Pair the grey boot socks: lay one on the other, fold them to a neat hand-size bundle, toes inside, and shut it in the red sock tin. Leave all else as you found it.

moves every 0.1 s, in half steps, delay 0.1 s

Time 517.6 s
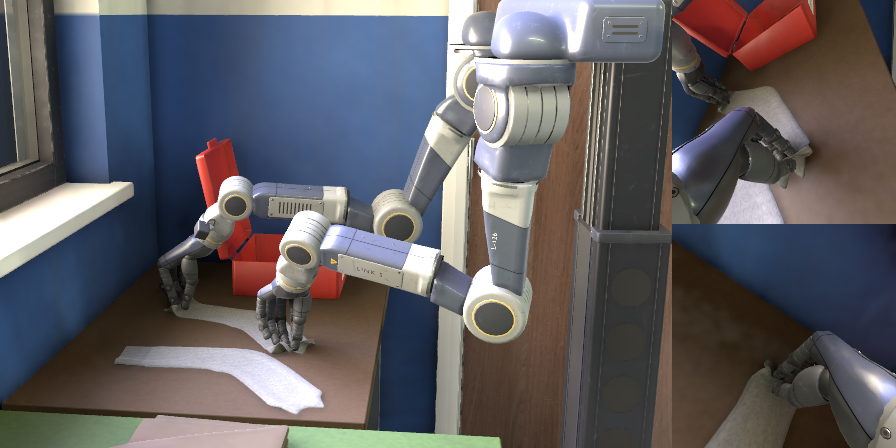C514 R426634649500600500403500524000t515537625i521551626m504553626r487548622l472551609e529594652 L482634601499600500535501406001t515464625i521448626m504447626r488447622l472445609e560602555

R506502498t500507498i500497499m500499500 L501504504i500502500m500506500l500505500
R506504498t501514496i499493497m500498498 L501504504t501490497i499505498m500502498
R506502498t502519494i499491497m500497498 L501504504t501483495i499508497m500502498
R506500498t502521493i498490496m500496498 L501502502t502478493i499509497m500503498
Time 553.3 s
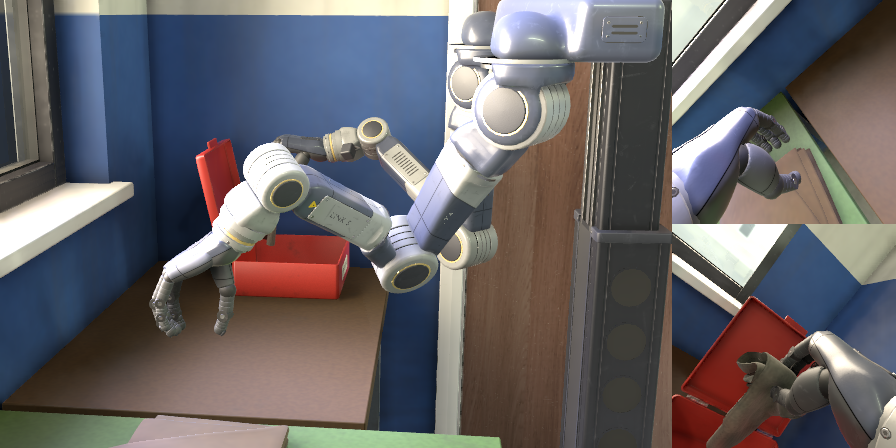C514 R465583696436577507424436508011t515531624i521558626m504556626r486552623l472551610e561604647 L454601529500600500598500481042t515482624i521424626m504425625r488424622l472422609e525587568

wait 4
R503508497501498502500
R503518497
R502536499501500502500
R502550499499500504500
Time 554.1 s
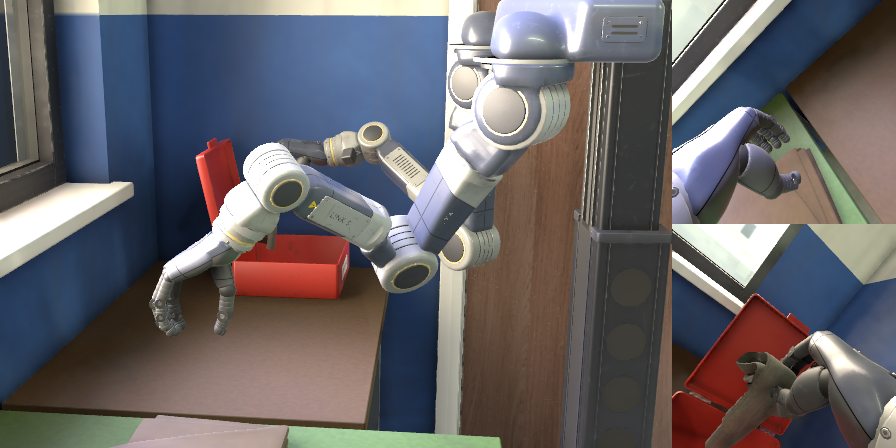C514 R465586696436576506424435507011t515531624i521558626m504556626r486552623l472551610e562604646 L454601529500600500598500481042t515482624i521424626m504425625r488424622l472422609e525587568

R504562499
R506566500501502504500
R510564499501502502500
R516558497499500496500
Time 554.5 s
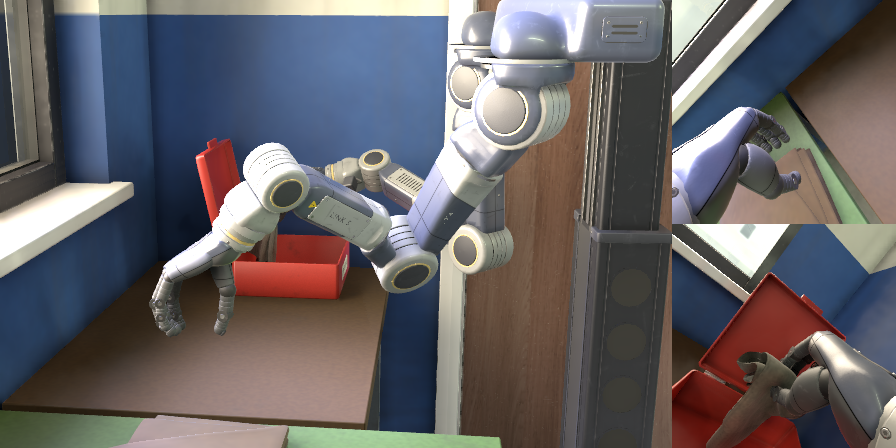C514 R465600696434575507426434507011t515531624i521558626m504556626r486552623l472551610e567604640 L454601529500600500598500481042t515482624i521424626m504425625r488424622l472422609e525587568

R522548497499500490500
R528540497499500485500
R533534497500500481500
R534532495498500475500
